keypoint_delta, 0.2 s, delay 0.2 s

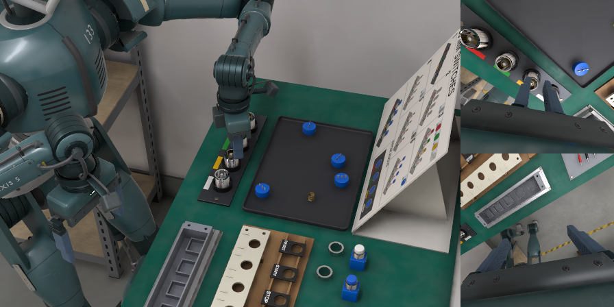R -270 954 839, 0 100 0, -57 0 -82, 110. L -36 1129 1217, 0 100 0, 17 0 -99, 24. Base. Camera 1195, -3 68 73, 100 4 0

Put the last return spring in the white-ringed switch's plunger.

R500500500 L570500455498500500502500501
